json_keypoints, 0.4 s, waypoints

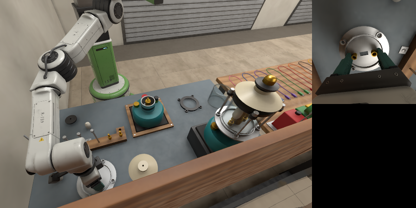R 857 -344 22, 0 0 -100, -100 -5 0, 73. Base. Camera 1107 -257 637, -54 39 -75, 55 83 4
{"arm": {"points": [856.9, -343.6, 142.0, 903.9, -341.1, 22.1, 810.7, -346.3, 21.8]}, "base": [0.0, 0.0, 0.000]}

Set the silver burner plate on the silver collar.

{"arm": {"points": [850.8, -330.7, 179.3, 893.6, -326.1, 59.4, 808.7, -335.5, 59.2]}, "base": [0.0, -0.1, 0.000]}
